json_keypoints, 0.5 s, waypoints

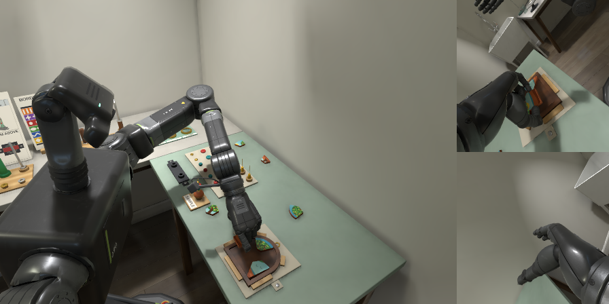R 476 -325 259, 55 83 9, 83 -56 0, 96, tips 15 -12 123, 21 106 124, 4 106 125, -13 107 122, -28 104 102. L 406 39 49, 11 -3 -99, -29 96 -6, 22, tips 17 -21 106, 17 -72 107, 6 -45 63, -10 -43 56, -22 -42 51. Base. Camera 357 -440 678, 3 83 -56, 100 -5 -2
{"right": {"points": [409.8, -424.1, 248.2, 428.0, -292.5, 259.1, 524.4, -356.9, 258.9], "thumb": [14.9, -12.0, 123.1], "index": [21.1, 105.7, 124.2], "middle": [3.9, 106.3, 125.3], "ring": [-12.6, 106.7, 121.6], "little": [-28.2, 104.4, 102.2]}, "left": {"points": [392.9, 42.7, 168.4, 400.1, 59.3, 47.9, 412.3, 18.7, 50.5], "thumb": [16.9, -21.0, 106.5], "index": [17.0, -72.0, 107.4], "middle": [6.2, -44.9, 63.2], "ring": [-10.1, -42.6, 56.1], "little": [-21.9, -41.9, 50.5]}, "base": [0.0, 0.0, 0.000]}

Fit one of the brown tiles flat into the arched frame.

{"right": {"points": [409.9, -424.4, 247.9, 428.1, -292.9, 258.8, 524.5, -357.3, 258.7]}, "left": {"points": [395.7, 32.3, 143.2, 390.7, 44.3, 23.1, 401.6, 19.2, 23.3], "thumb": [17.2, -25.4, 105.1], "index": [17.7, -67.2, 106.2], "middle": [6.2, -45.0, 63.2], "ring": [-10.5, -42.1, 55.7], "little": [-21.5, -41.9, 50.4]}}
